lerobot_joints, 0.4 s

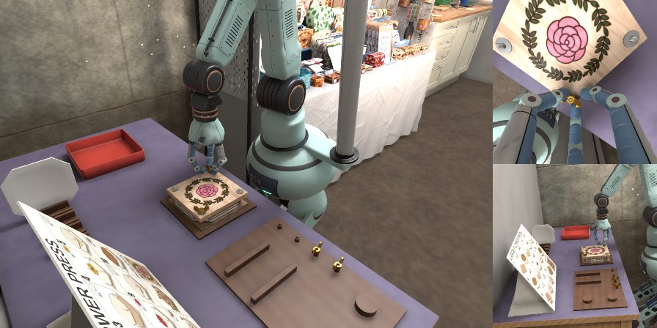R joints -6 -7 138 -2 38 84, 272 30 66, 0 0 -100, 23 -97 0, 20, tips 0 -19 147, 16 9 146, -14 10 146. Torso joints 149. Base. Camera 689 650 560, -56 -62 -54, -75 66 1
{"j1.pos": -6.1, "j2.pos": -7.0, "j3.pos": 137.6, "j4.pos": -1.8, "j5.pos": 37.7, "j6.pos": 84.3, "grip.pos": 14, "thumb_x.pos": 0.0, "thumb_y.pos": -18.8, "thumb_z.pos": 146.6, "index_x.pos": 15.7, "index_y.pos": 9.2, "index_z.pos": 146.3, "middle_x.pos": -13.6, "middle_y.pos": 9.5, "middle_z.pos": 146.0, "t1.pos": 149.4, "forward.pos": 0.0, "left.pos": 0.0, "turn_left.pos": 0.0}

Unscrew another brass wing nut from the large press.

{"j1.pos": -6.9, "j2.pos": -6.8, "j3.pos": 137.4, "j4.pos": -2.1, "j5.pos": 37.9, "j6.pos": 56.4, "grip.pos": 12, "thumb_x.pos": 0.0, "thumb_y.pos": -18.3, "thumb_z.pos": 146.8, "index_x.pos": 15.9, "index_y.pos": 9.4, "index_z.pos": 146.5, "middle_x.pos": -11.5, "middle_y.pos": 7.4, "middle_z.pos": 144.9, "t1.pos": 149.5, "forward.pos": 0.1, "left.pos": 0.0, "turn_left.pos": 0.0}
